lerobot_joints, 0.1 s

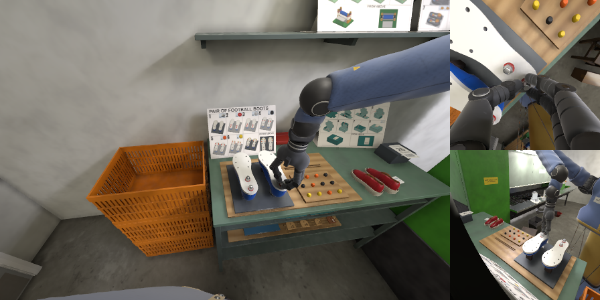R joints 125 23 -120 126 -59 17 -58, 589 -48 149, 0 0 -100, -39 -92 0, 5, tips 0 -16 176, 15 9 177, -15 13 178. Torso joints 663. Base. Camera 136 27 639, 72 29 -64, 37 -93 0
{"j1.pos": 124.5, "j2.pos": 23.3, "j3.pos": -120.4, "j4.pos": 126.2, "j5.pos": -59.3, "j6.pos": 16.5, "j7.pos": -57.9, "grip.pos": 3, "thumb_x.pos": 0.0, "thumb_y.pos": -16.1, "thumb_z.pos": 175.8, "index_x.pos": 15.2, "index_y.pos": 8.7, "index_z.pos": 176.7, "middle_x.pos": -15.2, "middle_y.pos": 13.2, "middle_z.pos": 177.9, "t1.pos": 662.7, "forward.pos": 0.0, "left.pos": 0.0, "turn_left.pos": 0.0}

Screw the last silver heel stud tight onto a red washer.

{"j1.pos": 123.7, "j2.pos": 23.6, "j3.pos": -119.0, "j4.pos": 126.2, "j5.pos": -61.1, "j6.pos": 16.4, "j7.pos": -33.9, "grip.pos": 0, "thumb_x.pos": 0.0, "thumb_y.pos": -5.1, "thumb_z.pos": 171.0, "index_x.pos": 15.2, "index_y.pos": 3.1, "index_z.pos": 174.1, "middle_x.pos": -15.2, "middle_y.pos": 3.9, "middle_z.pos": 174.3, "t1.pos": 661.4, "forward.pos": 0.0, "left.pos": 0.0, "turn_left.pos": 0.0}
